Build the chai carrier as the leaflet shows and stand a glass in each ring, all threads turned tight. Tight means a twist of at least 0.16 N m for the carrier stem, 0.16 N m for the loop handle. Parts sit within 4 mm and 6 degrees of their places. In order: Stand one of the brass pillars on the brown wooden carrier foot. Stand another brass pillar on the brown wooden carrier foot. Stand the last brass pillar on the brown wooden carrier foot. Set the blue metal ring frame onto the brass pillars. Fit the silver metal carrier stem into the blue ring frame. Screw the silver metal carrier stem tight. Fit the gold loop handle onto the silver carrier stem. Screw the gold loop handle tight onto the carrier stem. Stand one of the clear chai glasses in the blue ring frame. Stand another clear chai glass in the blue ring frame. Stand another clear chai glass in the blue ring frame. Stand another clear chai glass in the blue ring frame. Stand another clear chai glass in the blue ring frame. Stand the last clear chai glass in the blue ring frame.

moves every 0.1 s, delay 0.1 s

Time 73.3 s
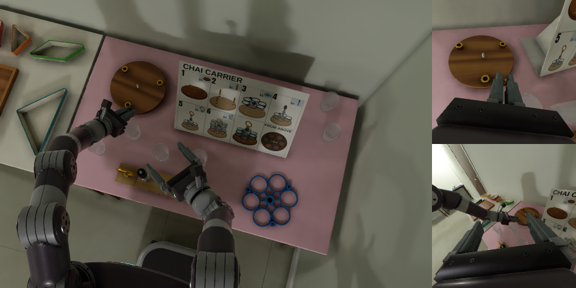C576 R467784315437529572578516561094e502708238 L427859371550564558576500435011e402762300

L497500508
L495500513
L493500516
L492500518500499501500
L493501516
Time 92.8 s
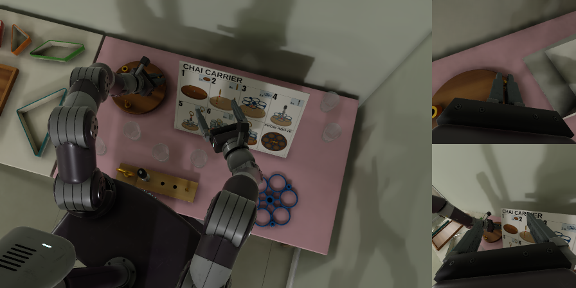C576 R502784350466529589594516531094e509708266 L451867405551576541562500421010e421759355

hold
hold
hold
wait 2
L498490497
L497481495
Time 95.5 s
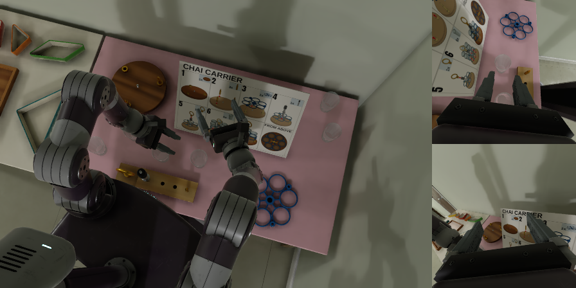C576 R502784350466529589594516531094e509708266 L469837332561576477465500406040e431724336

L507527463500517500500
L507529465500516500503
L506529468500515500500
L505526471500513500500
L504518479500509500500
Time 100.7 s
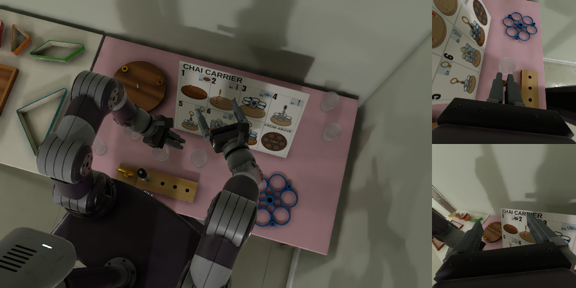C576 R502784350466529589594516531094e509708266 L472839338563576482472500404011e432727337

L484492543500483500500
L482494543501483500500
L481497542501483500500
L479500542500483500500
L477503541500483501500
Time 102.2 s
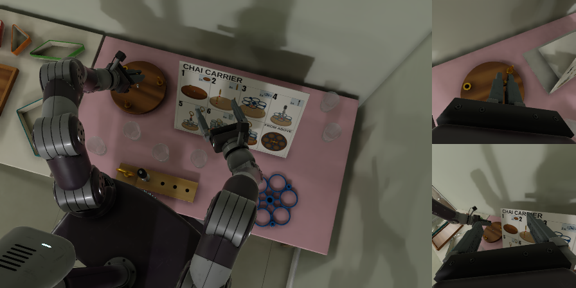C576 R502784350466529589594516531094e509708266 L433851402552575541563499422011e408743351

L482513515501489501500
L489508509500493501500
L494505505500496501500
L495503503501497500500
L497502501
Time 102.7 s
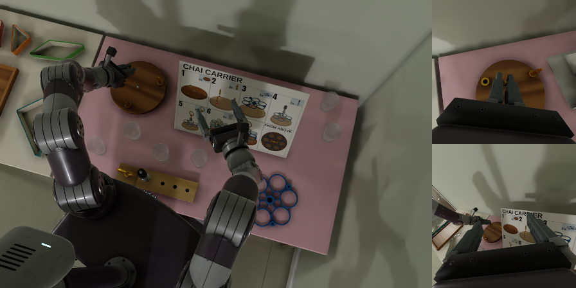C576 R502784350466529589594516531094e509708266 L424858410543576549576500434011e406751353

L499501500500499500500
hold
hold
L500498499
hold
hold
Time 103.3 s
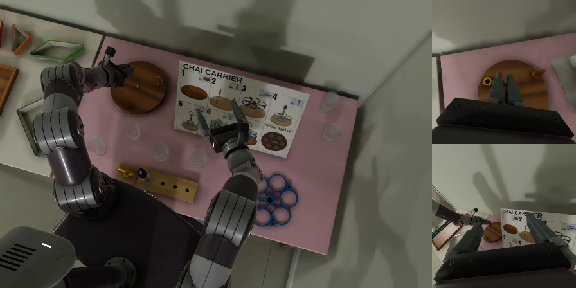C576 R502784350466529589594516531094e509708266 L423859411542575551577500436011e405752353

hold
hold
hold
L501498498
hold
hold
L501499499
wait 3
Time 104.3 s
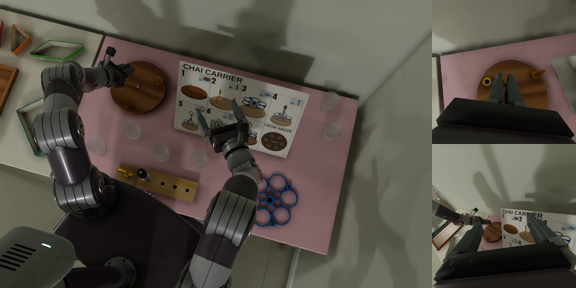C576 R502784350466529589594516531094e509708266 L424859411542575551577500436011e406752353

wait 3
L499499500
L497499503
L493500507
L489501511
L488502512
L489502512
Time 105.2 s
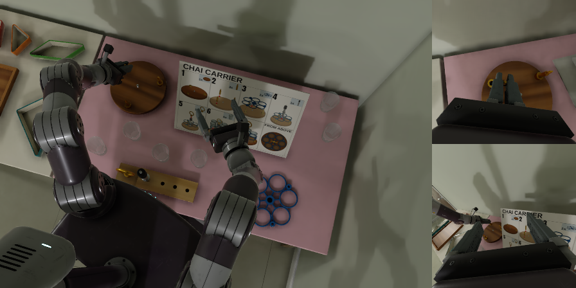C576 R502784350466529589594516531094e509708266 L421859415542575550577500436011e404753355

L492503508
L496504503
L499504500
L500504500
L500506499
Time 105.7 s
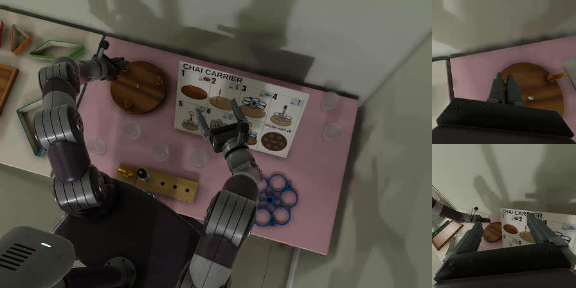C576 R502784350466529589594516531094e509708266 L417862419542575551577500436011e401757356

L500506499
hold
hold
L500499499
hold
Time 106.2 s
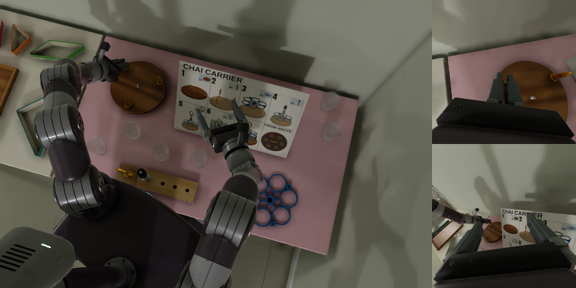C576 R502784350466529589594516531094e509708266 L417865419542576550577500436011e401760357

L500499499
L500503499
L500507499
L500505499
L500501499500500500513
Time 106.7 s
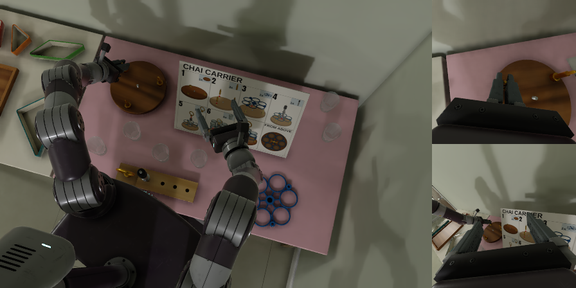C576 R502784350466529589594516531094e509708266 L417867419542575551577500436011e401762357

hold
hold
hold
hold
hold
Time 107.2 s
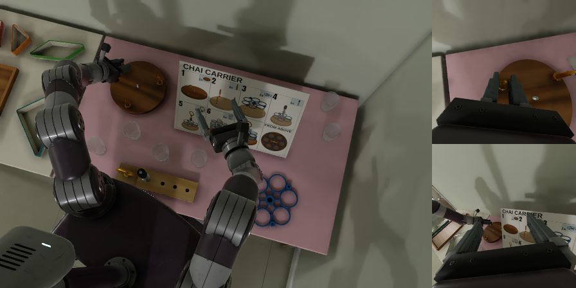C576 R502784350466529589594516531094e509708266 L417867419542575550577500436024e401763357

hold
hold
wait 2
R507498495499502499500 L499489497
R516496492498505498500 L497479493500501500503
R525494487496508497500 L496473487499502501500
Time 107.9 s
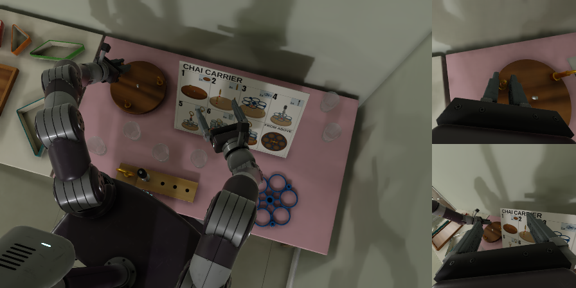C576 R503784349467530590594516529094e509707265 L417866419542575550577500436024e401761357

R532493484495511496500 L497472480498504502503
R536491482494513496500 L499474473498506502500
R538492481493513496500 L503478468497509503505
R539492481493513496500 L513483463496511504500
R540492481493514497500 L523487459495512505505
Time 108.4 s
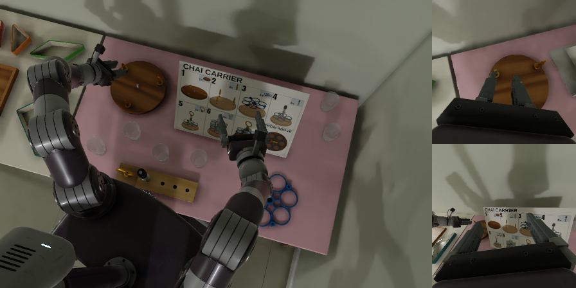C576 R520781341487540591599511509094e508700255 L416852407543578544571501429034e400744352

R541491481492515497500 L532491459495513505500
R540491480492514497500 L537495459495513505505
R539492480492514498500 L539498460496512505500
R539492480492514498500 L540499462496512505504
R539491480492514498500 L541500463496512505500
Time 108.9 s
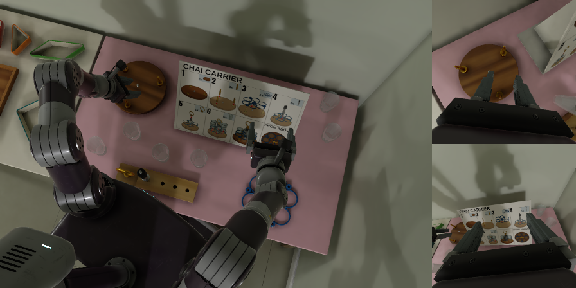C576 R542777330512553584598506482094e506694246 L432848386543586528553501415044e411733347

R537492481492514499500 L541500464497512505505
R530493484493512499500 L541500463497512505500
R522494487495509499500 L541501463497512506505
R515496491497506500500 L540501464498512506500
R509497494498504500500 L540500464498512505504
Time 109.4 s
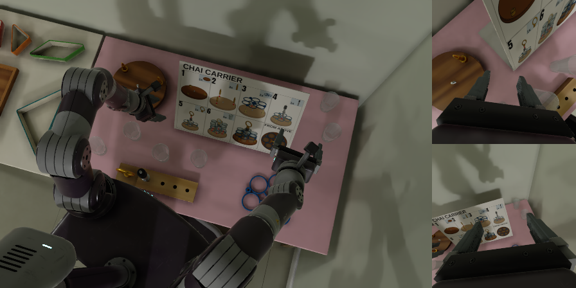C576 R559773321531563572592501460094e506690243 L455849367538592514534501406058e429729340

R505498497 L540500464498512505500
R502499498 L540500464498512505505
L540500465498512505500
L540501466499512506505
L541503467499512506500
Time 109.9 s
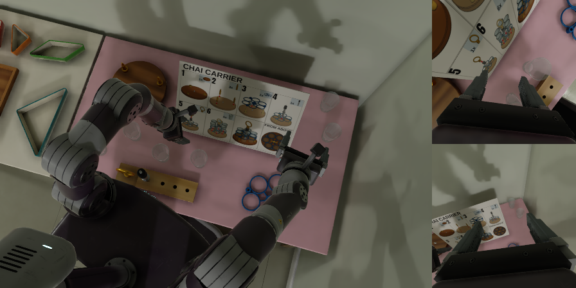C576 R562773320533564569590500457094e506689244 L477849348529596504512500401067e449727331

R499499499 L542504468499512505504
L543504470500512505500
L541504473500511505505
L532504479500509504500
L522504486500506503500
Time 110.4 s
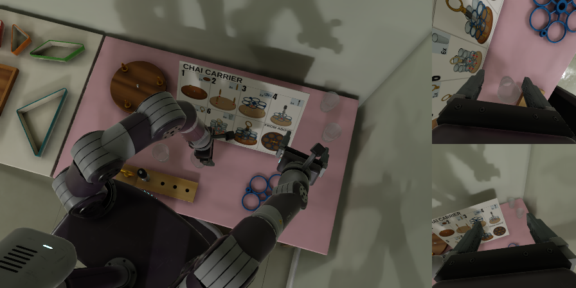C576 R562773320533564569590500457094e506689244 L499851333518598499490500400081e474727323

L518503490500505502500
L517502490500505502500
Re509488509 L516502489500505502505e507502496
L519503489500505502500
L522504490501505503500
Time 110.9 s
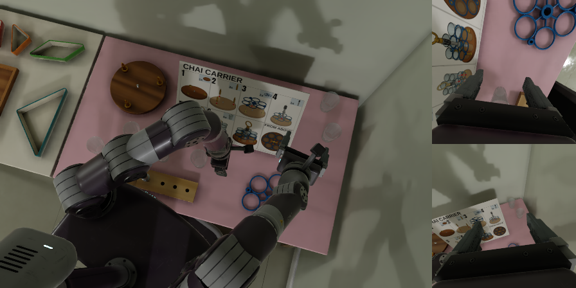C576 R562772320533564569590500457094e507687245 L510854326512599497479500402086e485729319

L522504490501505503500
L523503489501506503504
L529506486501508503500
L536508483502509504503
L534507484502508504500
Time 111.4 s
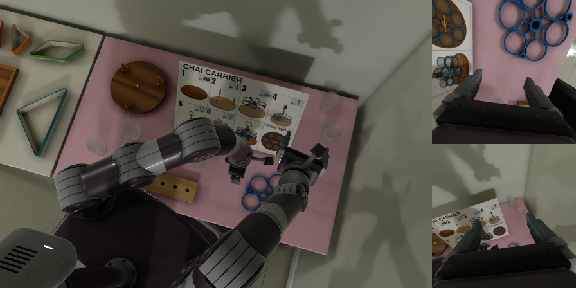C576 R562773320533564569590500457094e508686246 L524857319506600498468499405090e492736311

L526506487502507503500
L517504491501505501500
L510501495500503500500
L505500497
L502500498500501500500
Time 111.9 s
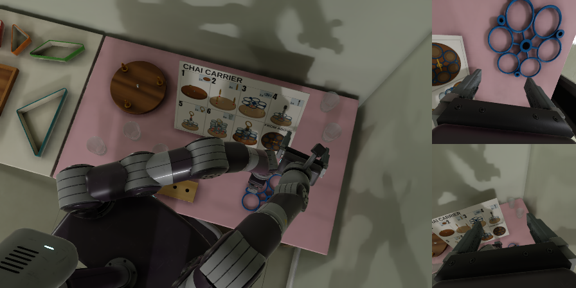C576 R562773320533564569590500457094e508686246 L537860314500600500457500410093e496746304

hold
hold
hold
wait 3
R497498500 L498499501
L497500501
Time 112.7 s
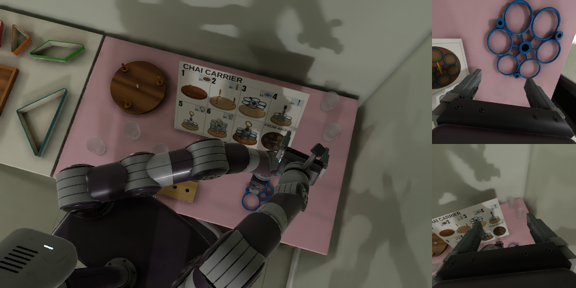C576 R562773320533564569590500457094e508686246 L538860313500600500457500410093e496747304

R497498500
hold
hold
hold
B497493500
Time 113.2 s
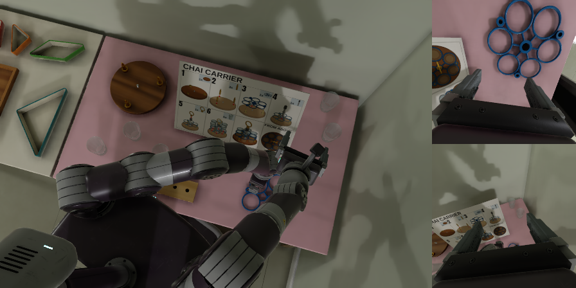C576 R562772320533564569590500457094e508686245 L538861313500600500457500410093e496747304

B490480501
B484468502
B481462502
R503499493 B482464501
L500499500 B487474500
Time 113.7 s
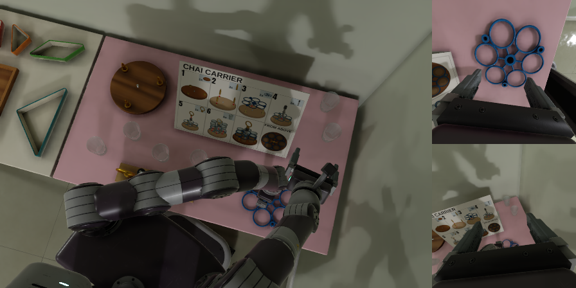C576 R569772306533564570590500457094e514686233 L545860299500600500457500410093e502747292

hold
hold
hold
hold
hold
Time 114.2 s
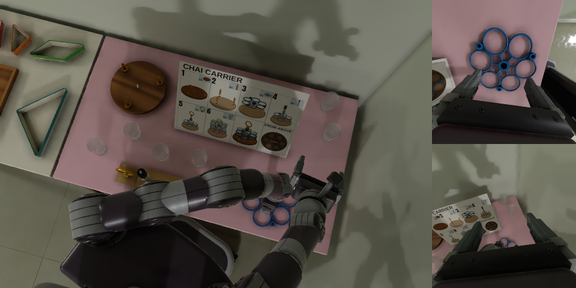C576 R570772304533564569591500458094e517686227 L546860297500600499457499410093e506747286

hold
hold
hold
hold
hold
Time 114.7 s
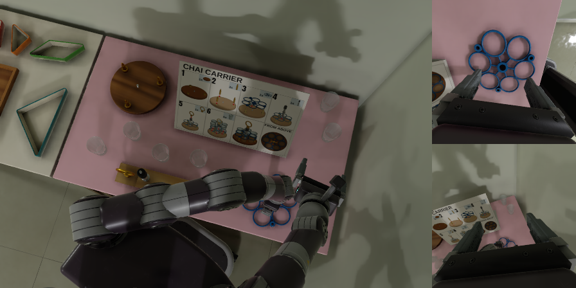C576 R571772302533564570590500457094e518686227 L547860296500600500457500410093e506747286

L499500499
L500502498
L500507499
L500511500
L501511500
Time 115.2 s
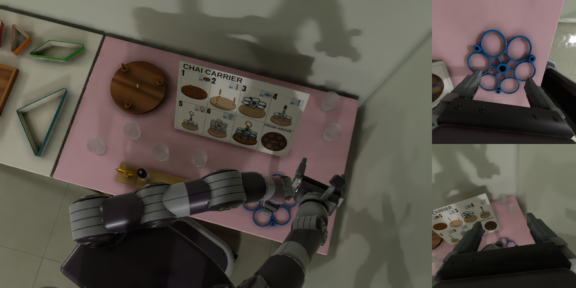C576 R571772302533564570590500457094e518686227 L547863295499600500457500410093e506749286

L501509500
L500506499
L500504499
L499503500
L499501500
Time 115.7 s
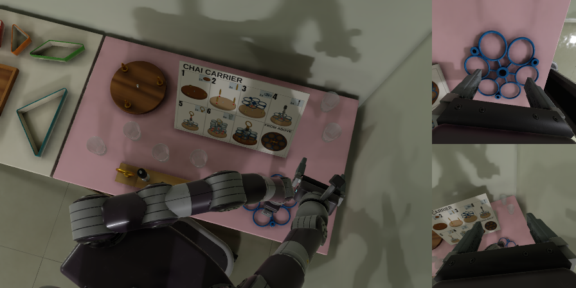C576 R571772302533564570590500457094e518686227 L548867295499600500457500410093e507754286

hold
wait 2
L499506501
L499513501
L498518502
L498519502500500499500
